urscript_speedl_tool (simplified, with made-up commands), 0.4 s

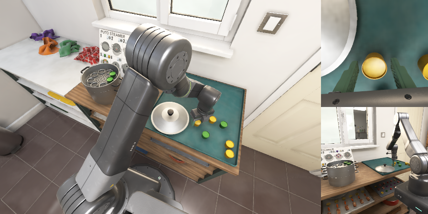R 212 637 359, 0 100 0, 95 0 31, 54. Base. Camera 1446, 0 81 59, 100 0 0

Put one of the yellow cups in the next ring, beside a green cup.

speedl(in_tool([-0.001, 0.000, 0.000, 0.00, 0.00, 0.00]), a=5)
rq_move(178)
set_base([0.000, 0.000, 0.000])
